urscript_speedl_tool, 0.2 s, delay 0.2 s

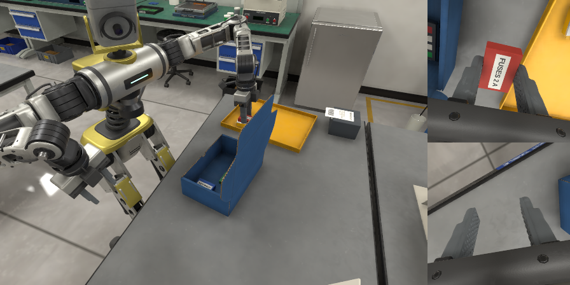R -275 514 437, 15 96 23, 54 -28 80, 50. L 128 566 841, 10 99 -5, 45 0 89, 37. Base. Camera 702, 0 64 77, 100 -1 0

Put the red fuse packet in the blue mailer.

speedl(in_tool([0.000, 0.000, 0.000, 0.00, 0.00, 0.00]), a=5) # right
rq_move(140) # right
speedl(in_tool([0.031, -0.224, 0.030, 0.01, 0.01, 0.06]), a=5) # left
rq_move(195) # left
set_base([0.000, 0.000, 0.00])
